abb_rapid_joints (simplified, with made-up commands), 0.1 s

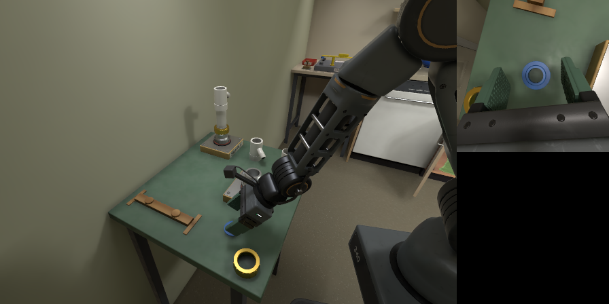R joints 18 25 136 137 26 19, 475 -79 57, 66 9 -75, 15 -99 1, 71. Torso joints 520. Camera 404 302 513, 18 -81 -55, -98 -21 -1
MoveAbsJ [18.2,24.5,136.3,137.2,25.6,18.9], v10, fine, tool0;
g_MoveTo 70.9;
Set_torso [519.7];

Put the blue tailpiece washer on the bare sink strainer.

MoveAbsJ [17.9,25.9,135.4,138.4,25.8,18.0], v60, fine, tool0;
g_MoveTo 59.9;
